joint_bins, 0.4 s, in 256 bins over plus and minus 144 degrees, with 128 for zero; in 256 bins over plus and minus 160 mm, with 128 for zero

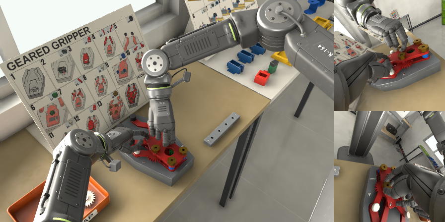R joints 103 27 -121 78 146 -73 -103, 491 -93 76, 0 -1 -100, -70 71 -1, 9, tips 12 29 103, 20 51 105, 4 50 104, -8 34 53, -18 33 48. L joints 81 26 -95 73 133 -48 -49, 540 -16 53, -21 -27 -94, -21 95 -22, 0, tips 28 -65 79, 25 -94 101, 5 -34 54, -8 -31 49, -19 -31 46. Torso joints 605. Base. Camera 199 316 701, 40 -56 -72, -80 -59 1

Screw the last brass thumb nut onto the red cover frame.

129 138 129 142 116 149 161 0 128 129 127 128 127 128 128 126 128 128 128 126 128 128 126 128 128 128 128 128 128 128 0 128 128 128 128 128 128 128 128 128 128 128 128 128 128 128 129 128 128 128
